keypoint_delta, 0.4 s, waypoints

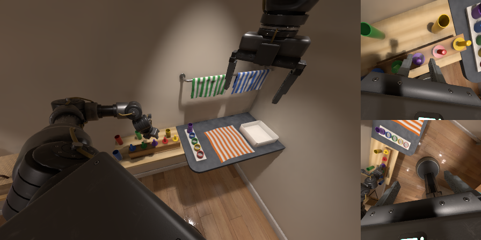R 183 162 281, 0 100 0, 82 0 -57, 110. L -179 635 505, 10 94 33, 96 0 -29, 41. Base. Head 35 44. Camera 780, 0 69 72, 100 0 0

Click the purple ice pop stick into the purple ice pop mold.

R499500500 L499514501497500500505500498 B500500500
